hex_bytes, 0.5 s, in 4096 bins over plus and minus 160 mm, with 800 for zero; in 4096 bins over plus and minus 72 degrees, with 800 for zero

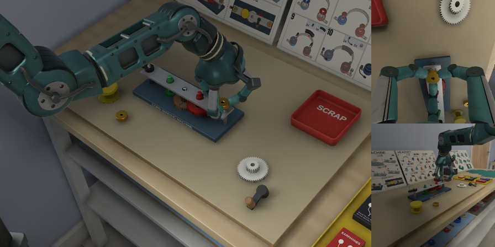R 0 819 817, 0 100 -1, -98 0 -20, 22, tips 0 -20 135, 16 9 136, -16 10 135. Base. Camera 894, -7 72 69, 100 9 0

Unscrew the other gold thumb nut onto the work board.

8028067F97FD7FF9BBD1D8007B681684D8348247C9819817800800800
